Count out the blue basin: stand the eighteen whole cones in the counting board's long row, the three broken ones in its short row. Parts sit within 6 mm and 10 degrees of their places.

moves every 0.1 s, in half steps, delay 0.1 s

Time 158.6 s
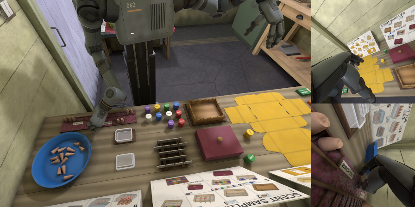C551 R414678347429570505492500400008t516529624i525562625m506544573r487540564e412617445 L613582400500600500449500586096t517513622i529394623m506393625r482393621e594583493

Rt501506500i500494500
Rt501506500i500494500r500500501
Rt501502499i500498499
Rt502505498i500496498m500500498r500500499
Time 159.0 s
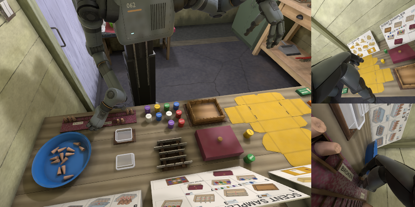C551 R415678347429570507490499401002t515532624i524557626m506544575r487540567e413618444 L613582400500600500449500586096t517513622i529394623m506393625r482393621e594583494

Rm500500497r500500497
R499498498t502506499i500495499
R500494500m500500497r500500497
R501482502500502496500
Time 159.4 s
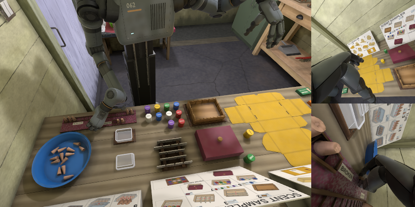C551 R414678346429570506490499401001t516533624i524557625m506544572r487540564e413618444 L613582400500600500449500586096t517513622i529394623m506393625r482393621e594583494

R505470502499502487500
R515470505499500468500
R523478509500500449500
R526488512500498438500e484474538
